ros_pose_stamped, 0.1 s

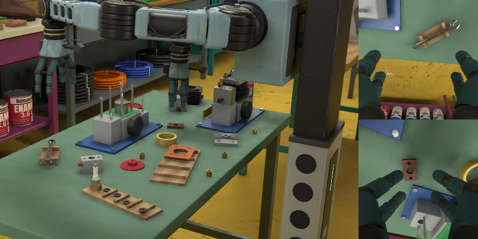R 380 -103 101, -1 0 -100, -33 94 0, 40, tips 19 -28 130, 19 28 130, -19 28 130, -19 -28 130. L 597 260 209, 0 0 -100, -7 100 0, 106, tips 19 61 131, 19 -61 131, -19 -61 131, -19 62 131. Base. Camera -411 1529 648, 41 -85 -32, -90 -44 3
right_pose: {position: {x: 0.3798, y: -0.1027, z: 0.1014}, orientation: {x: 0.168, y: -0.986, z: 0.000, w: 0.003}}
right_gripper: {position: 0.0402}
right_thumb: {thumb_x: 0.0186, thumb_y: -0.0284, thumb_z: 0.1304}
right_index: {index_x: 0.0186, index_y: 0.0280, index_z: 0.1305}
right_middle: {middle_x: -0.0186, middle_y: 0.0280, middle_z: 0.1305}
right_ring: {ring_x: -0.0186, ring_y: -0.0280, ring_z: 0.1305}
left_pose: {position: {x: 0.5973, y: 0.2603, z: 0.2089}, orientation: {x: -0.034, y: 0.999, z: 0.001, w: 0.001}}
left_gripper: {position: 0.1064}
left_thumb: {thumb_x: 0.0186, thumb_y: 0.0612, thumb_z: 0.1314}
left_index: {index_x: 0.0186, index_y: -0.0614, index_z: 0.1312}
left_middle: {middle_x: -0.0186, middle_y: -0.0610, middle_z: 0.1311}
left_ring: {ring_x: -0.0186, ring_y: 0.0617, ring_z: 0.1313}
base: {forward: 0.0000, left: 0.0000, turn_left: 0.000}

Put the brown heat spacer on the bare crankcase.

right_pose: {position: {x: 0.3926, y: -0.1159, z: 0.0609}, orientation: {x: 0.189, y: -0.982, z: -0.002, w: -0.002}}
right_gripper: {position: 0.0441}
right_thumb: {thumb_x: 0.0186, thumb_y: -0.0300, thumb_z: 0.1304}
right_index: {index_x: 0.0186, index_y: 0.0305, index_z: 0.1307}
right_middle: {middle_x: -0.0186, middle_y: 0.0305, middle_z: 0.1307}
right_ring: {ring_x: -0.0186, ring_y: -0.0305, ring_z: 0.1307}
left_pose: {position: {x: 0.5973, y: 0.2603, z: 0.2088}, orientation: {x: -0.034, y: 0.999, z: 0.001, w: 0.000}}
left_gripper: {position: 0.1062}
left_middle: {middle_x: -0.0186, middle_y: -0.0602, middle_z: 0.1312}
left_ring: {ring_x: -0.0186, ring_y: 0.0610, ring_z: 0.1314}
base: {forward: -0.0001, left: -0.0002, turn_left: 0.000}
